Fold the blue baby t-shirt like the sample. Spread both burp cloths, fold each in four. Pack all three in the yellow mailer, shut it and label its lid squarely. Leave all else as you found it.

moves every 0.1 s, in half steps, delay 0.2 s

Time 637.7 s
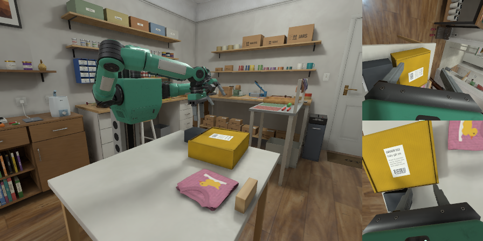C515 R524551465510599498443504418054e430478433 L562533524547576455555435448095e562518634

R425468456499502496500 L506482516504500502500
R426470458499502496509 L506484516503500503504e495488510
R428472459 L507484515503500503500
R432474464500500497509 L506484516
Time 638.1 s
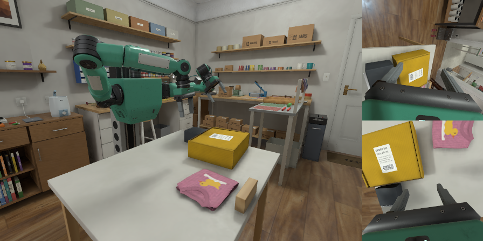C515 R507543455514599497442506419073e412476426 L564529528545578456556437446099e561517637

R437474464499502496500e426506488 L507484515501498502500
R441476466499502496509e428506491 L506486513503498503504
R448478471499502496500e438508493 L505486512503500503500
R455482476499502496509 L504488510
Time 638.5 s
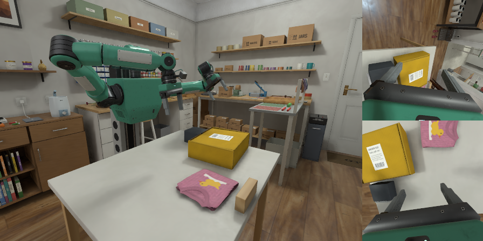C515 R492538447517598497441507419091e394477422 L566526531544579458557439445103e560515639

R463484482499502496500 L502490509503500500500
R471486485 L501492507504500502500
R482492492500500497500
hold
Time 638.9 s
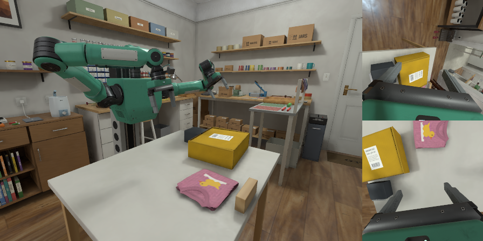C515 R483534441521598496440509420109e381479421 L567524533543581459558441444107e559515640

hold
hold
L498498501
L498498501
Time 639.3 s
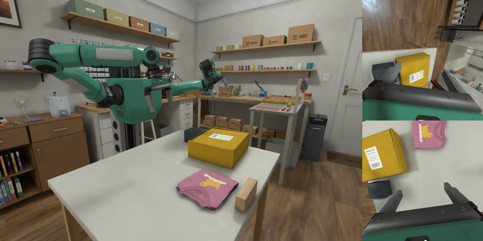C515 R481533440522597496441510420109e378480421 L567523534542581460559442443107e559514640

hold
hold
hold
hold
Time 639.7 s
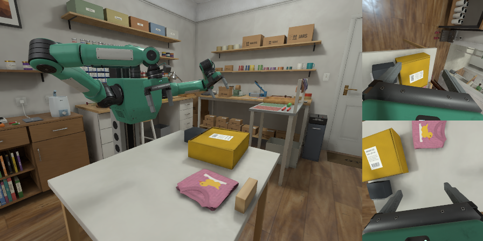C515 R481533440522598496441510420109e379480421 L567523534542581460559442443107e559514640

hold
hold
hold
hold
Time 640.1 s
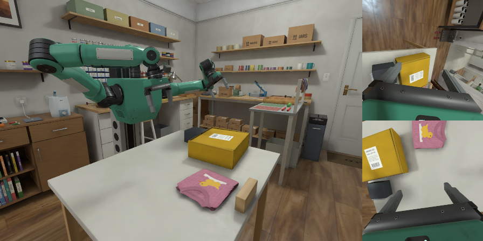C515 R481533440522598496441510420109e379480421 L567523534542581460559442444107e559514640

done
